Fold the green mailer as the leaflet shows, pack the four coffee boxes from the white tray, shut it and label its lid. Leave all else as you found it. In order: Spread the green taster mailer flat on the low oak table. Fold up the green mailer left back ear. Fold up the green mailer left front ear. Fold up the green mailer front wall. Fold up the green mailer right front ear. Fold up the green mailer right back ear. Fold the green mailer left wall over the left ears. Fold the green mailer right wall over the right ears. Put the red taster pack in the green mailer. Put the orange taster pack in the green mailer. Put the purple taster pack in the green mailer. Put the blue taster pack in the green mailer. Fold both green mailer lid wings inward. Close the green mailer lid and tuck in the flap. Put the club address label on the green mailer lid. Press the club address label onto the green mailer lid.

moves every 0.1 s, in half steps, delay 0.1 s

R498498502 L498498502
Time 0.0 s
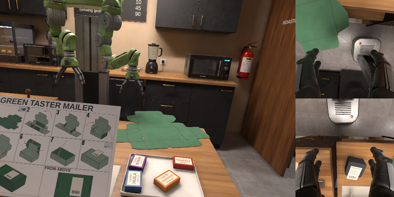C516 R386558521500600500600500501126t518426647i518574647m482574647r482426647e343514582 L477577555500600500400500499126t518574647i518426647m482426647r482574647e423534606

hold
Re500498500 Le502510498
hold
hold
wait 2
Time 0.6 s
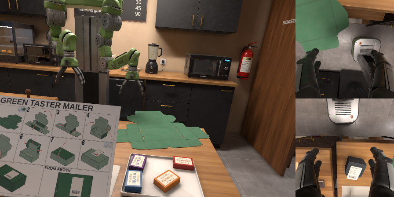C516 R386558521500600500600500501126t518426647i518574647m482574647r482426647e343513582 L477576555500600500400500499126t518574647i518426647m482426647r482574647e424535606

B500501500
B499505499
R500500502 B498514499
B497524498
B495534497
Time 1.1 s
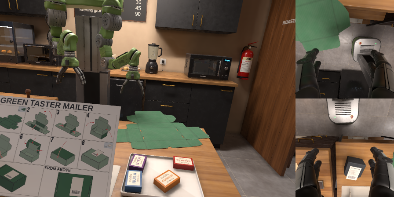C516 R388559522500600500600500501126t518426647i518574647m482574647r482426647e345514583 L480576555501600500400501499126t518574647i518426647m482426647r482574647e426535606

L510504503 B494542495
B493549495
B492555494
B492558494
B492561493
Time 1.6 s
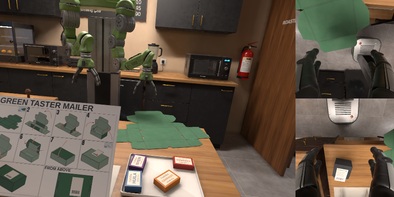C516 R415558526500600500600500499126t518426647i518574647m482574647r482426647e373514588 L507576557500600500400500501126t518574647i518426647m482426647r482574647e454535609

B491562494
B491562494
B492559494
B493555494
B493550495
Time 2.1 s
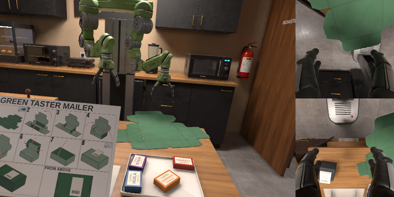C516 R442558529500600500600500497126t518426647i518574647m482574647r482426647e398514592 L534577559500600500400500503126t518574647i518426647m482426647r482574647e480535612

B494543495
B495535496
B496526497
B497517499
hold
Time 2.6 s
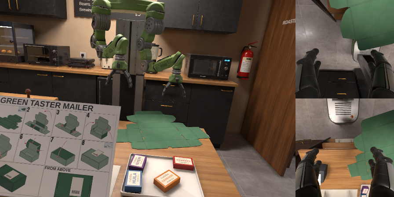C516 R460558531500600500600500495126t518426647i518574647m482574647r482426647e420514595 L553577559500600500400500505126t518574647i518426647m482426647r482574647e502535614

hold
hold
hold
hold
hold
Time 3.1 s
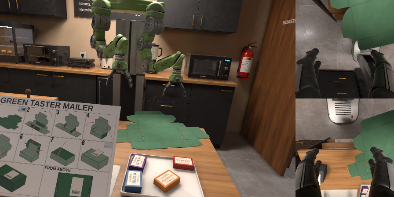C516 R459558531500600500600500495126t518426647i518574647m482574647r482426647e420514595 L552576559500600500400500505126t518574647i518426647m482426647r482574647e502535614

hold
hold
hold
hold
R498504502 L498502502
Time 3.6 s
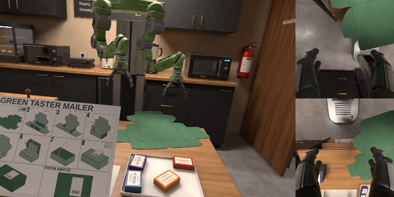C516 R460558531500600500600500495126t518426647i518574647m482574647r482426647e421514595 L553577560500600500400500505126t518574647i518426647m482426647r482574647e502535613

R498514502e500516500 L498514502e500516500
R500530502e500532500 L500530502e500532500
R500546502e500544500 L500546500e500544500
R500554502e500550500 L500554500e498548502
R498552502e500550500 L498552502e498548502
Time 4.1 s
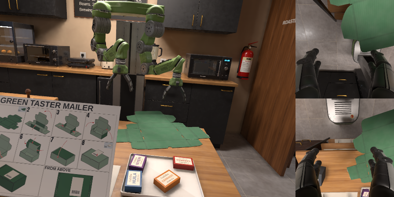C516 R460566531500600500600500495126t518426647i518574647m482574647r482426647e421519595 L553584559500600500400500505126t518574647i518426647m482426647r482574647e502541613

R498546500e500548500 L498546502e500548500
R498542500e500546500 L498544502e500546500
R498544502e500546500 L498544502e500546500
R498536502e500540500 L498536502e500542500
R498522502e500528500 L500522502e502532498
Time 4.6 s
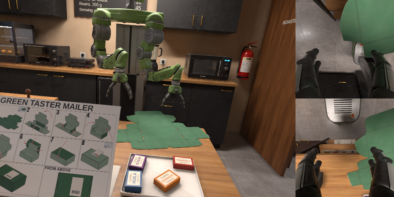C516 R460579531500600500600500495126t518426647i518574647m482574647r482426647e421532595 L553597560500600500400500505126t518574647i518426647m482426647r482574647e502553614

hold
hold
R500500502
hold
hold
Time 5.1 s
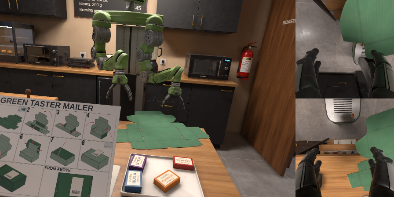C516 R460580531500600500600500495126t518426647i518574647m482574647r482426647e421536595 L553599560500600500400500505126t518574647i518426647m482426647r482574647e502557613

R469506457482484516500t500505500i500495500m500495500r500505500 L506504481498534502500t500495500i500505500m500505500r500495500
R440512412465468532500t500510500i500490500m500490500r500510500 L514510460495568507500t500489500i500511500m500511500r500489500
R430506393461460543500t500512500i500489500m500489500r500511500 L516512448493584507500t500488500i500512500m500512500r500488500
R432496395461458547500t500510500i500489500m500489500r500511500 L518512446491584507500t500490500i500511500m500511500r500489500
R437482402461458549500t500507500i500489500m500489500r500511500 L518508448491584505500t500493500i500511500m500511500r500489500
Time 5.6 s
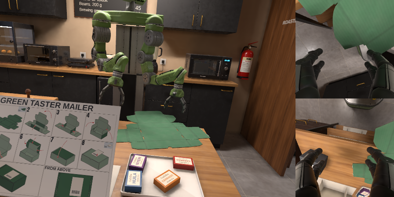C516 R448582513480595477596524515110t518437647i518563647m482563647r482437647e422537593 L556601551496600498413497549109t518563647i518437647m482437647r482563647e507559608

R440472410463458548500t500505500i500489500m500489500r500511500e500508502 L516504450489584505500t500495500i500511500m500511500r500489500e538516460
R445462420466458552500t500505500i500489500m500489500r500511500e495510507 L515500452486582504500t500495500i500511500m500511500r500489500e521510475
R450456427470458554500t500506500i500489500m500489500r500511500 L515500452486582504500t500494500i500511500m500511500r500489500
R459448436472458555500t500507500i500489500m500489500r500511500 L515496450486582502500t500493500i500511500m500511500r500489500
R467446441474460557500t500508500i500489500m500489500r500511500 L515496450484582502500t500492500i500511500m500511500r500489500
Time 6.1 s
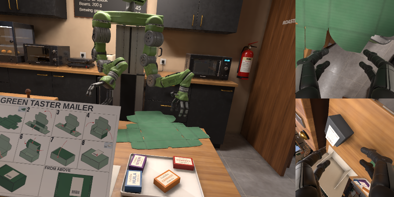C516 R434573490458569441566568534084t518447647i518547647m482547647r482453647e421540593 L560602538488599494471502596084t518553647i518453647m482453647r482547647e517560598

R476440450474462559500t500509500i500489500m500489500r500511500 L513494450482582502500t500491500i500512500m500512500r500488500
R485438457477462561500t500509500i500488500m500488500r500512500 L513492452480582500500t500491500i500512500m500512500r500488500
R494438466479464561500t500509500i500488500m500488500r500512500 L511488454480582498500t500491500i500512500m500512500r500488500
R501438472481466563500t500509500i500487500m500487500r500513500 L511486454478580498500t500491500i500512500m500512500r500488500
R510440479483468564500t500512500i500494500m500494500r500506500 L509486455478580498500t500488500i500506500m500506500r500494500
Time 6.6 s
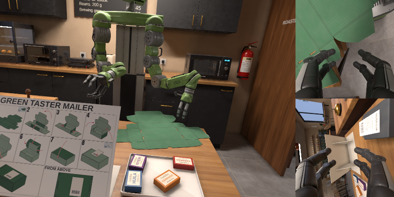C516 R430555476456529415503595530051t518461647i518529647m482529647r482471647e419543597 L564600523480597489549520585051t518538647i518472647m482472647r482528647e527559586

R516442484483468566500t500512500i500494500m500494500r500506500 L509484455477580496500t500488500i500505500m500505500r500495500
R525446489485470566500t500512500 L507482457475580497500t500488500
R530452495485472566500t500508497i500485495m500485495r500515495 L507480457473580497500t500492498i500515496m500515496r500485496
R536456498488474568500t500502500i500499500m500499500r500501500 L505478459473578495500t500498500i500501500m500501500r500499500
R540462501488476568500t500502500i500502500m500502500r500498500 L504476461473574493500t500499500
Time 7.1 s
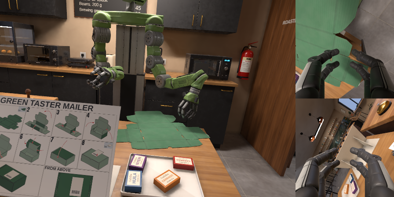C516 R438541473473496404444581513024t518476645i518517645m482517645r482483645e416545600 L566596511473595485592530526024t518524646i518483645m482483645r482517645e534556577

R545468505488478570500 L503480470477562495500
R547474507488480570500 L504486479483544496500
R549480509488482570500 L501492490492524499500t500499500i500499500m500499500r500501500
R549486511488484570500 Le504508496
R550494513488486570500
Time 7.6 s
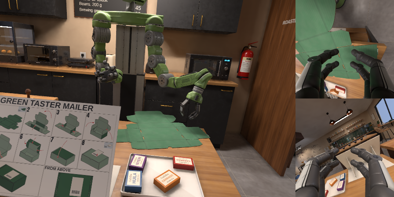C516 R451534474498478403406532494030t518477647i518523646m482523646r482477646e415547603 L567593505469594484595529489030t518523647i518477647m482477647r482523647e538554573

R549498511488488570500
R549504511488490570500
R547508511488492570500
R546514511488492570500
R543518509486494570500
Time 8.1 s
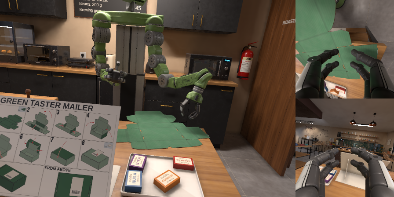C516 R465536476522474406406469487030t518477647i518523646m482523646r482477646e415548603 L567593506470594484595529490030t518523647i518477647m482477647r482523647e538554573

R541522507486494570500
R539526508486496570500
R535532506486496568500
R535534506484496568500
R531538505484496570500
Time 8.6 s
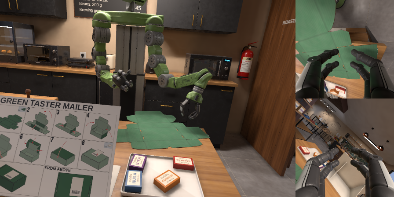C516 R475543478538480410438422491030t518477647i518523646m482523646r482477646e415550603 L567593506470594484595529490030t518523647i518477647m482477647r482523647e538555573

R528540503484496568500
R520536500488498558500e505544491 Le500498500
R518530496491498545500e505546489 Le500496500
R516528496492498539500e505526491 Le500508500
R517534492491496545500 L498496502
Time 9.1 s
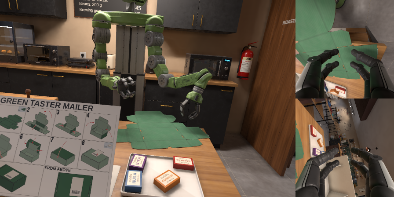C516 R482554477548493412490401502030t518477647i518523646m482523646r482477646e416560600 L567593506470594484595529490030t518523647i518477647m482477647r482523647e537554573

R519546486488494558500
R523554473488494568500
R524562459490494572500
R524564447494492571500
R525564435496490571500
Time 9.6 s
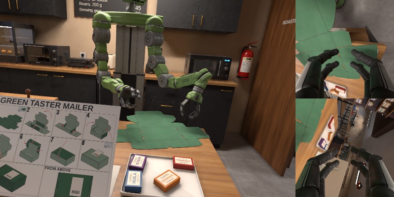C516 R489569468550514415546412513030t518477647i518523646m482523646r482477646e421560590 L567593506470594484595529490030t518523647i518477647m482477647r482523647e537555573

R522560423500490570500
R519554417506490570500
R511546418512490571500
R499540424518490570500
R486536445521490564500
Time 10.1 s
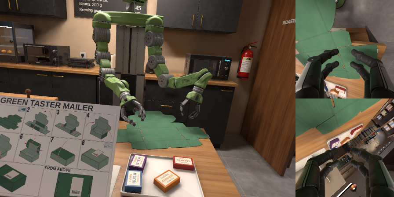C516 R493584449541544420585450517030t518477647i518523646m482523646r482477646e431551570 L567593505470594484595529490030t518523647i518477647m482477647r482523647e537555573

R473536475522492554500
R472530497518496538500
R482512502
R494500503504500504500
hold
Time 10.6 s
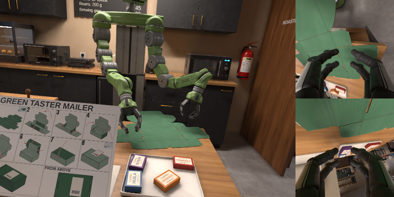C516 R488592444526566430596480517030t518477647i518523646m482523646r482477646e437539556 L567593506470594484595529490030t518523647i518477647m482477647r482523647e537555573

R500496502500500500500
hold
hold
L496496504
hold
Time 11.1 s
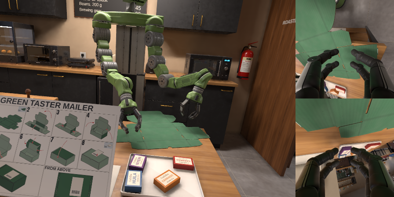C516 R488592443526566430596480517030t518477647i518523646m482523646r482477646e438539556 L567593506470594484595529490030t518523647i518477647m482477647r482523647e537555573

hold
hold
R498534504 L498530502
R499566506 L500562504
R499574508 L498570504498500498500
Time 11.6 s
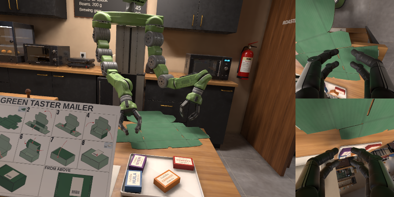C516 R488599444526567430596480517030t518477647i518523646m482523646r482477646e438539555 L567599506469594484595529490030t518523647i518477647m482477647r482523647e537556574

R501552506 L498556502
R499534508 L496536500
R499518508 L496518498
R502514514t500499500 L491508495
R502512520 L487506489
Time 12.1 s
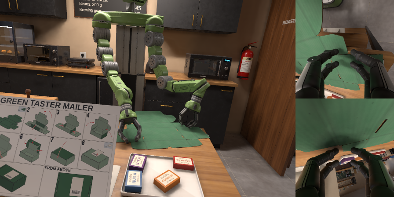C516 R489606445526566429596480517029t517478646i518523646m482523646r482477646e440538554 L566607505471594483595528490028t519521646i518477647m482477647r482523647e536558575

R491512525 L483506488t500502501
R471512531t502498501 L477506491500500502500t500503501
R450512542 L469506491t499505502
R435510550504500500500t502495502 L463506492
R437510545510500499500t502494502 L463508492t499505502
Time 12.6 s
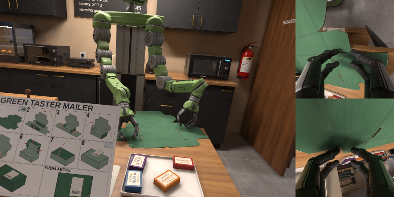C516 R482606453526566430596480517026t518481645i518523646m482523646r482477646e432548565 L562607503471594483596527490029t518522646i518477647m482477647r482523647e533558574

R444510539518500500500t502493502 L465508494
R449512534522500500500t502493502 L469508493t500504502
R451512534524500499500t502492502 L471510491
R448512538526500499500t502491502 L467510490
R444514542530500501500t501490503 L462510488
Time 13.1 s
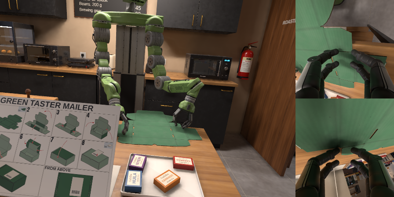C516 R469606461527576441596476513027t519480645i518523646m482523646r482477646e425550570 L555607500472594483596527490030t518523646i518477647m482477647r482523647e531559574

R441514545532500500500t501490503 L460510488
R441514545532500500500t501489503 L460510486
R445516544532500498500t501489503 L460510484t500502502
R449516544532500498500 L460510482
R449516546530498499500t501488503 L460510482
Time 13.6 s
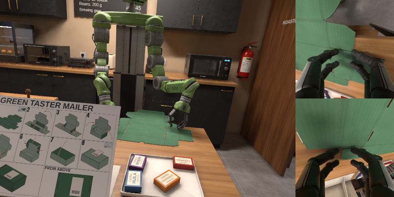C516 R457606471528587460596473507028t519479646i518523646m482523646r482477646e421549570 L548607496472594483596527490030t518523647i518477647m482477647r482523647e528559573

R447516548530498501500 L458512481
R439516563526500501500t501487503 L447512472
R431516580520500500500 L437510463
R432516590514500498500t501487503 L433510457
R440516589 L432510453
